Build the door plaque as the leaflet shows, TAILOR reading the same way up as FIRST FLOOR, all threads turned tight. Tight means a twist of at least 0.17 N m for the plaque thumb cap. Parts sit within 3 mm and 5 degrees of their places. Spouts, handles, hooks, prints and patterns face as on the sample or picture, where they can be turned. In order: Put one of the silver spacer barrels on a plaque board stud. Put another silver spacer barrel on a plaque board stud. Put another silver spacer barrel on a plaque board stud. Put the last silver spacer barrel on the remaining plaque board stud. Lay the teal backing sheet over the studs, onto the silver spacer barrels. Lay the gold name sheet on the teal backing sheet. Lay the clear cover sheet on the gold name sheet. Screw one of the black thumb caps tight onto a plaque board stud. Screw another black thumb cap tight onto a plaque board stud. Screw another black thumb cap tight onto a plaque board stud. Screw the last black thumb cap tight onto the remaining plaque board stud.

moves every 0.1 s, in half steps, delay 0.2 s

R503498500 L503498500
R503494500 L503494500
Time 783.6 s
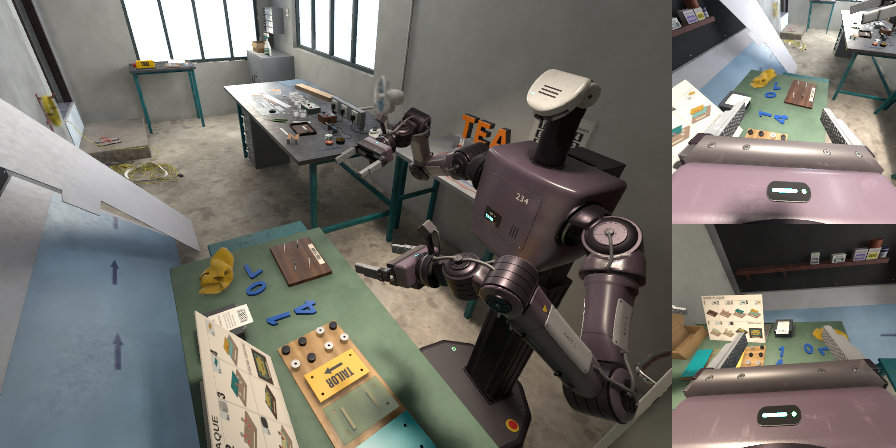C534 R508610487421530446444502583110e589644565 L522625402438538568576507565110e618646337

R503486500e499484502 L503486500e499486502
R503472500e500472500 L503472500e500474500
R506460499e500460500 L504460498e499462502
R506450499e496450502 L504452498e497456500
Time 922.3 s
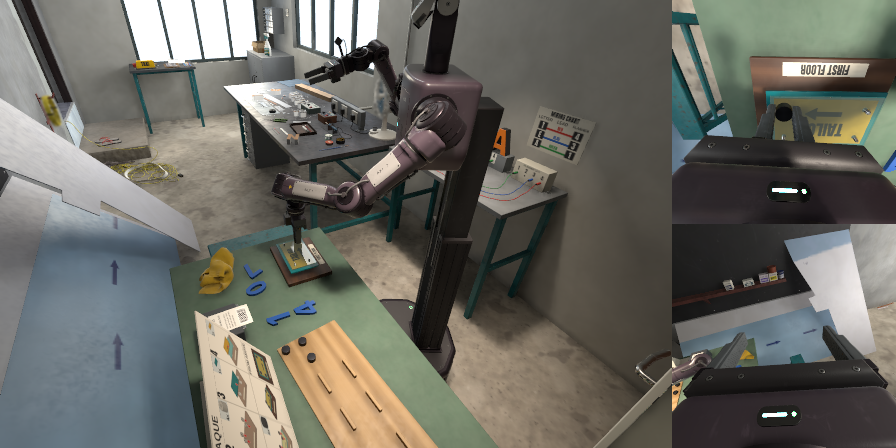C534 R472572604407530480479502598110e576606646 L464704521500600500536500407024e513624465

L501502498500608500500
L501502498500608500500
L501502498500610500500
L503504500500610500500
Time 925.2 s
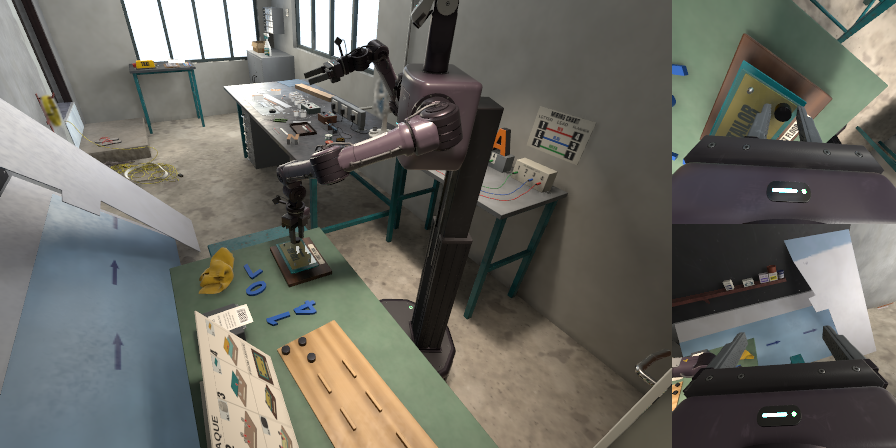C534 R472572604407530480479502598110e576606646 L464704521500600500559500581037e497598466

hold
hold
hold
hold
L503480497
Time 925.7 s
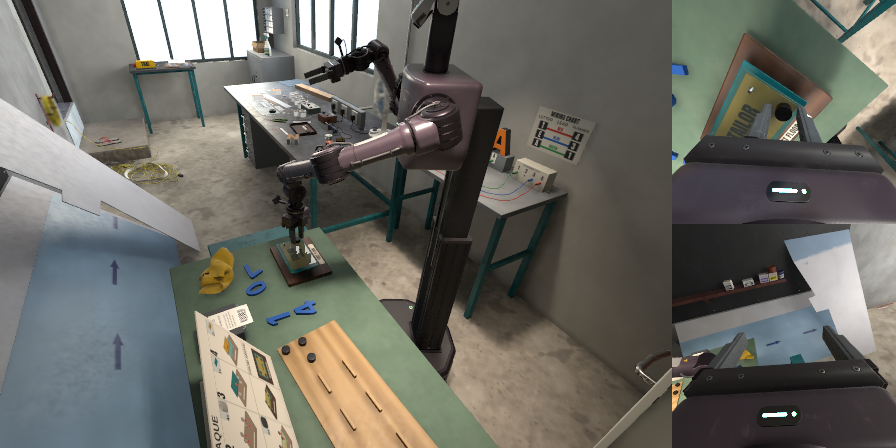C534 R472572604407530480479502598110e576606646 L464704521500600500558500581037e497598466

L505462491500496500500e493474484
L505460463500486500500
L509466432500478500500
L511480411502470501500
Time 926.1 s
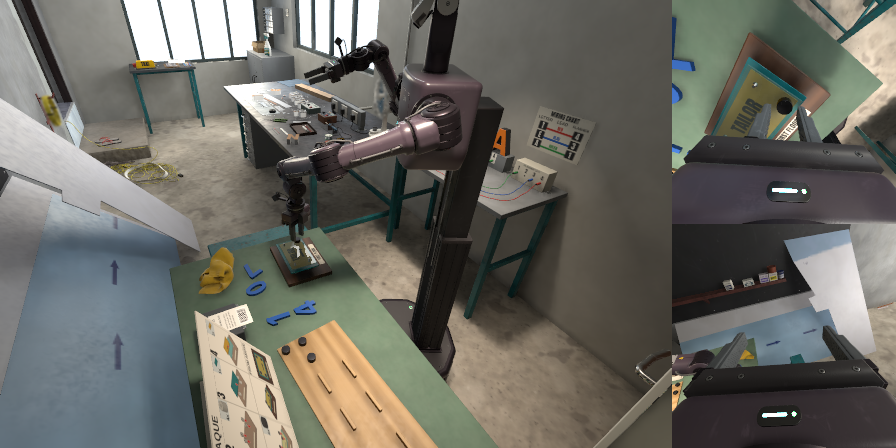C534 R472572604407530480479502598110e576606646 L464698518500600499555500584037e496594460

L513494402502466501500
L513500399501464498500
L513498402500464497500
L512500404498464499500
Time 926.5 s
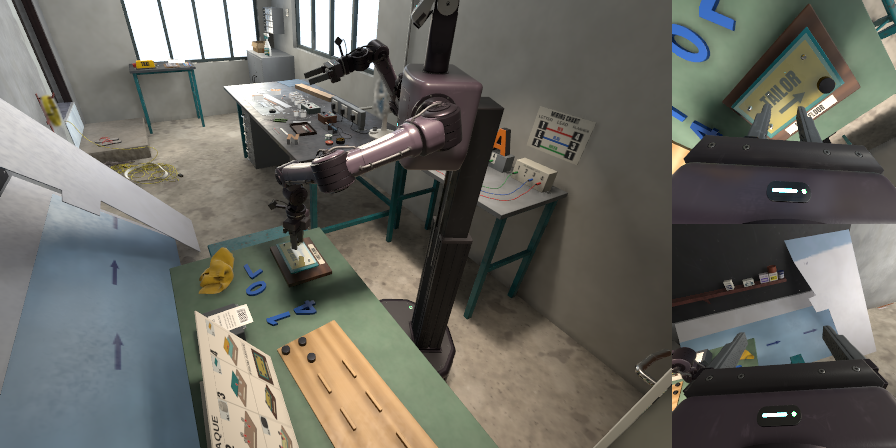C534 R472572603407530480479502598110e576606646 L467696497500600500532500595037e500592440

L513500402500464500500
L513500402500462500500
L511500401500462500500
L511500401500464500500
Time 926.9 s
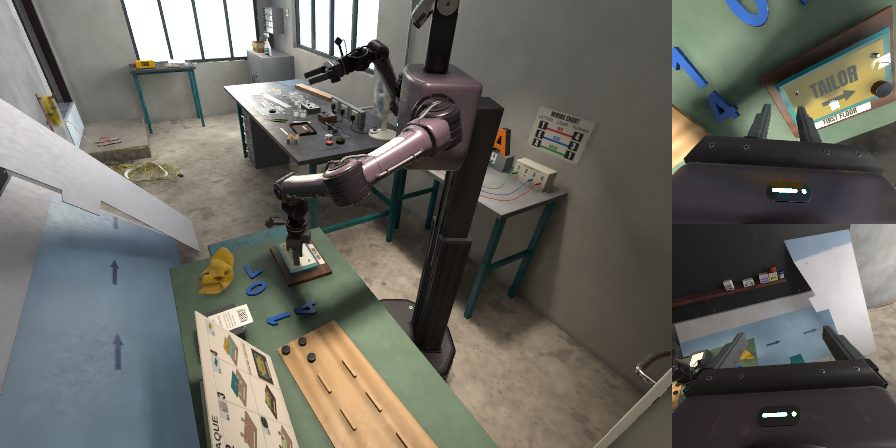C534 R472572604407530480479502598110e576606646 L469695476500600500505500600037e509591424

L513498402500464500500
L513498402500464500500
L513500402500464500500e541484459
L513500402500464500500
